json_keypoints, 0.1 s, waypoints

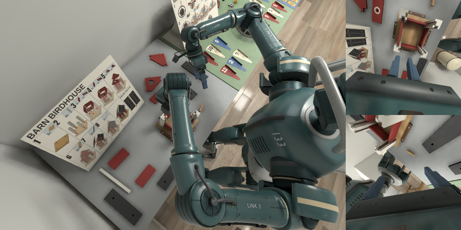R 345 -220 174, -48 41 -78, 28 -77 -58, 108. L 450 -13 211, 0 0 -100, -91 41 0, 20. Base. Camera 443 250 819, -1 -38 -92, -97 -21 10
{"right": {"points": [402.5, -269.8, 267.2, 327.1, -171.3, 211.2, 362.8, -269.7, 137.0]}, "left": {"points": [450.2, -12.5, 330.7, 432.1, -4.5, 210.7, 468.4, -20.8, 210.7]}, "base": [0.0, 0.0, 0.000]}

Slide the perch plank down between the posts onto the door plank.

{"right": {"points": [428.4, -253.0, 268.3, 370.2, -155.4, 193.5, 393.0, -268.6, 137.9]}, "left": {"points": [449.1, -11.0, 331.2, 431.8, -3.3, 211.1, 467.9, -19.9, 211.4]}}
